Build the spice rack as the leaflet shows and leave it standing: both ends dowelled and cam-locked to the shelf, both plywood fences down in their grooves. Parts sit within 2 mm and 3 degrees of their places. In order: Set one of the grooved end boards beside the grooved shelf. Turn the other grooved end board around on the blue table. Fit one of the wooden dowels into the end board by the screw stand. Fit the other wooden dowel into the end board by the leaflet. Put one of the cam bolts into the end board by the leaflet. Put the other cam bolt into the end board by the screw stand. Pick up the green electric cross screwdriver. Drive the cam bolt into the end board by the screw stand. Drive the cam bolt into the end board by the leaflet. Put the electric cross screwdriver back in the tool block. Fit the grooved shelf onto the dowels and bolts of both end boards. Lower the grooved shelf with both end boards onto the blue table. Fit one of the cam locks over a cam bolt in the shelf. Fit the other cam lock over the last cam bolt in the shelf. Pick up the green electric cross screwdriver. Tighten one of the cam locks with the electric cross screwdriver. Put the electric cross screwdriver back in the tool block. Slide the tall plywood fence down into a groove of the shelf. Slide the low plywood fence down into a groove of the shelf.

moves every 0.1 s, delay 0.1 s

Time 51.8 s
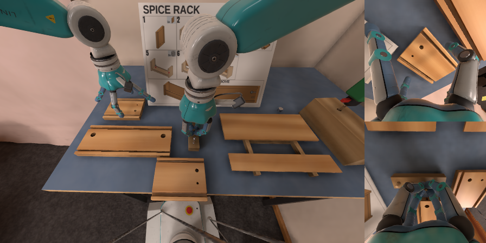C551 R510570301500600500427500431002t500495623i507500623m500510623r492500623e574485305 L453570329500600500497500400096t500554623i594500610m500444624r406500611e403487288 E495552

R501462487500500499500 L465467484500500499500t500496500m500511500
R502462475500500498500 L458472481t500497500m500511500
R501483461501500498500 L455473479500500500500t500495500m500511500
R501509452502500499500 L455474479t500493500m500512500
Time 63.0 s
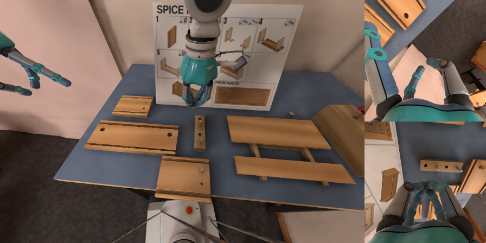C551 R510557316500600500427500432003t500494622i507500622m500510623r491500623e578475306 L413544311500600500498500400010t500512624i596500609m500489623r407500611e367463265 E495552

L500500500 B498505564
R499499500500499500500 B499507562
B499510552
B499512537
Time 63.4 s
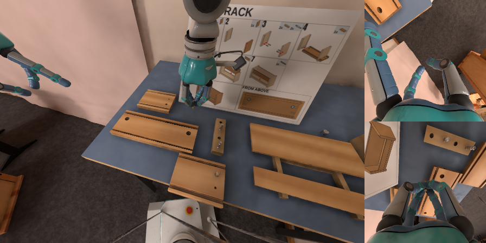C551 R510557316500600500428500431002t500494622i507500622m500510623r491500623e577475306 L413544311500600500498500400010t500512624i596500609m500489623r407500611e367463265 E495552

R502499500 L501499501 B500513523
hold
R502498499 L501498500
R501498498 L501498499
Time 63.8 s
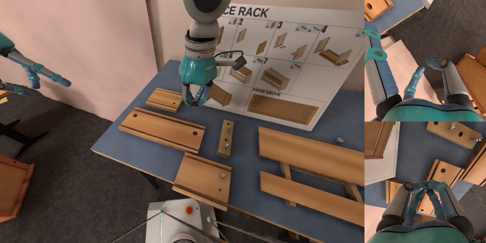C551 R510557316500600500428500431002t500494622i507500622m500510623r491500623e576475307 L413544311500600500498500400010t500512624i596500609m500489623r407500611e366463262 E495552

R500499499500501500500
hold
hold
hold
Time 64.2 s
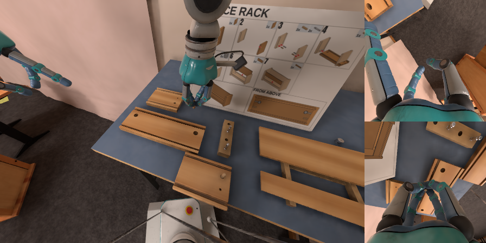C551 R510557316501600500427500432002t500494622i507500622m500510623r491500623e576475307 L413544312500600500498500400010t500512624i596500609m500489623r407500611e367463262 E495552

R491503510500506500500i486501492m499483490r515501491 B500500500
R480508522500512500500i486501492m499483490r515501491
R472511529501515500500i486501492m499483490r515501491
R471513534501517500500i486501491m499483489r515501490 L500499500
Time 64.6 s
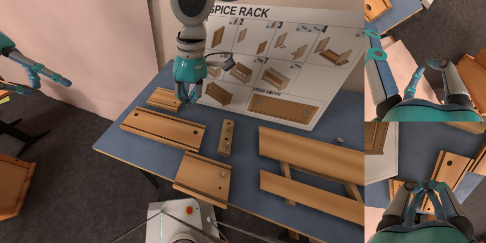C551 R504560323501600500419500441002t500494622i507500623m500510623r491500623e571478307 L413544312500600500498500400010t500512624i596500609m500489623r407500611e366463262 E495552

R475515530500515501500i486501491m499483489r515501490
R482514522501511501500i486501491m499483489r515501490 L501498500
R490511511501506500500i486501492m499484490r515501491
R497508503501502500500i486501492m499484490r515501491
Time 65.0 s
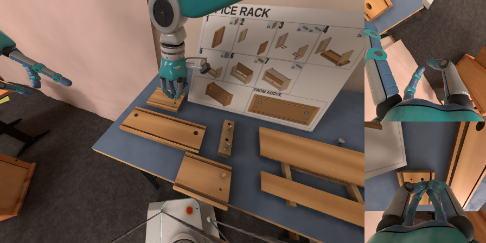C551 R495566334500600499409500458002t500494622i507500622m500510622r491500622e556485303 L413544312500600500498500400010t500512624i596500609m500489623r407500611e367463262 E495552

R500505500i486501492m499484490r515501491
Ri486501491m499484490r515501491
Ri486501491m499484490r515501491
Ri486501491m499484490r515501491
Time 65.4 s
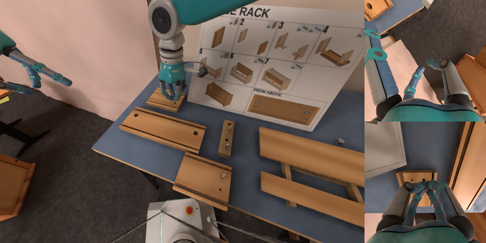C551 R495569335500600500409500458002t500494622i507500623m500510623r491500622e553487302 L413544312500600500498500400010t500512624i596500609m500489623r407500611e367463262 E495552

Ri486501492m499484490r515501491
Ri486501492m499483490r515501491 L500499499
Ri486501492m499483490r515501492
R499498499i486501491m498483489r515501491 L499499498
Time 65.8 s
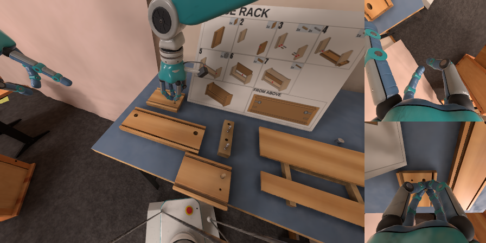C551 R495569335500600500409500458002t500494622i507500623m500510623r491500622e553487302 L413544312500600500498500400010t500512624i596500609m500489623r407500611e367463262 E495552

R499498500i486501491m498483489r515501491
R497497502500499500500i486502492m498483490r515501491
R496496505i487502492m498484490r515502491
Ri487502492m498484490r515502491
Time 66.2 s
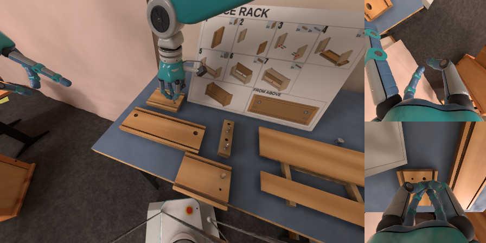C551 R494568336500600500409500458002t500494622i507500623m500510622r491500622e552487302 L413544312500600500498500400010t500512624i596500609m500489623r407500611e366463262 E495552

Ri486502492m498484490r515502491
R500498499i486502492m498484490r515502491
Ri486502492m498483490r515502491
Ri486502492m498483490r515502491
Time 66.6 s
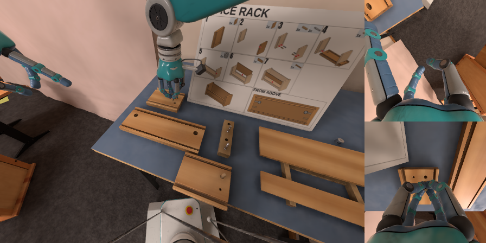C551 R493568336500600500409500458002t500494622i507500623m500510622r491500622e551487302 L413544312500600500498500400010t500512624i596500609m500489623r407500611e366463262 E495552

Ri486502492m498483490r515502491
Ri486502492m498483490r515502491
Ri486502491m498483489r515502491
R501500499t499512492i482502487m498479485r520502487
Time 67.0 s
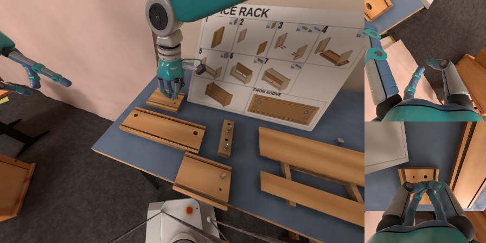C551 R493568337500600500409500458002t500494622i507500623m500510623r491500622e551487302 L413544312500600500498500400010t500512624i596500609m500489623r407500611e366463262 E495552

R504503498t499522483i469501473m499467471r532501473
R506507497t499529474i462501459m499460457r539501458
R505507497t499528474i463501459m499460456r539501457
R502505498t499527475i463501460m499460456r539501457
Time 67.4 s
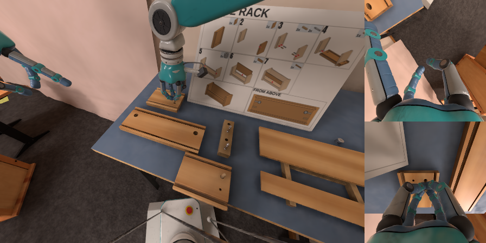C551 R495570336500600500409500458000t500496621i505500621m500510622r492500622e552488302 L413544312500600500498500400010t500512624i596500609m500489623r407500611e366463262 E495552

R500502499i464501460m499460455r539501457
Rt499526476i464501460m499460456r539501458
Rt499526476i463501460m499460456r538501458
Rt499527476i463501459m499460456r538501458
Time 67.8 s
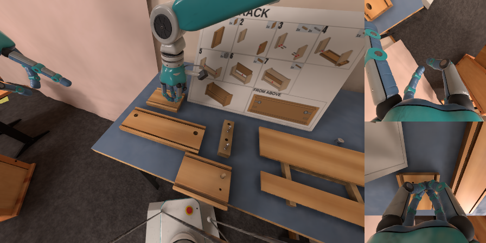C551 R495571336500600500409500458001t500496621i506500622m500510622r492500622e552489301 L413544312500600500498500400010t500512624i596500609m500489623r407500611e367463262 E495552

R500499499t499525477i464501461m499459455r538501458
R500502499t499524479i464501461m499459455r537501460
R500504499t499524478i464502460m499458454r537501459
R500506499t499525478i463502460m499459455r537502460
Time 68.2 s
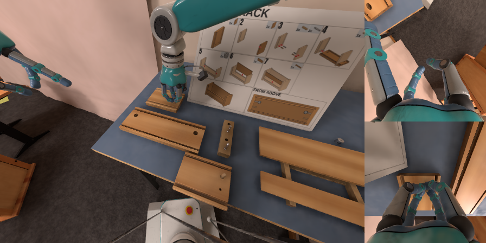C551 R495572336500600500409500458001t500497620i505500621m500511622r493500621e552490301 L413544312500600500498500400010t500512624i596500609m500489623r407500611e366463262 E495552

R500507499t500526475i463500457m499459454r537502460
R500507499m499459455r537502461
R500508498m499459455r536502462
R500508498i462500457m499459455r536502462
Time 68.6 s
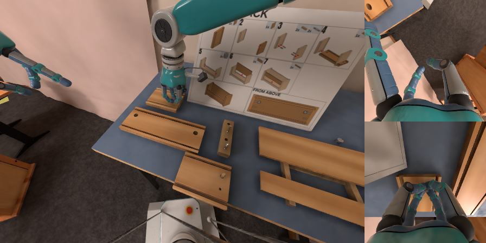C551 R495573336500600500409500458001t500496620i506500622m500511622r493500621e551491301 L413544312500600500498500400010t500512624i596500609m500489623r407500611e366463262 E495552

R500508499m499459455r536502462
R500509498m499459455r536502462
Rm500459458r537500461
R500509498
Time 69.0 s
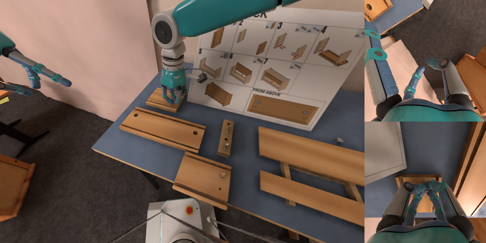C551 R495574336499600500409500458001t500496620i506500622m500511622r493500621e551491301 L413544312500600500498500400010t500512624i596500609m500489623r407500611e366463263 E495552

R500509498
hold
hold
R500500500500500500500t500515489i476500482m500474482r523500483
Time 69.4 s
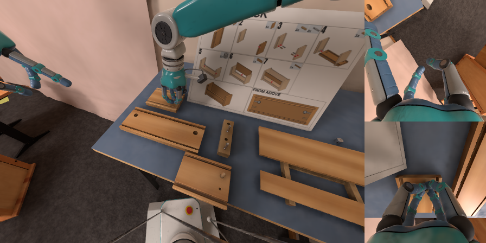C551 R495574337499600500409500458001t500497620i506500622m500511622r494500621e551491300 L413544312500600500498500400010t500512624i596500609m500489623r407500611e366463263 E495552

R500501500t500501500i499500500m500499500r501500500
Rt500499500i501500500m500501500r499500500
R500502498t500498500i502500500m500502500r498500500
Rt500496499i503500499m500502499r497500499
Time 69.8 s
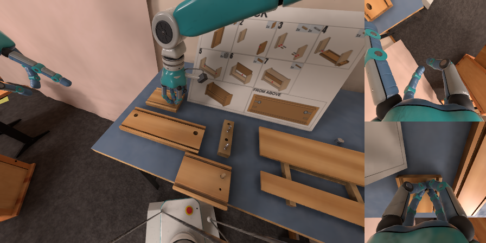C551 R495574336499600500409499458005t500495621i508500623m500513623r492500622e551491300 L413544312500600500498500400010t500512624i596500609m500489623r407500611e366463262 E495552

Rt500492501i508500500m500505500r494500500
Rt500490502i509500500m500506500r492500501
Ri507500501m500507501
R501496499m500506501
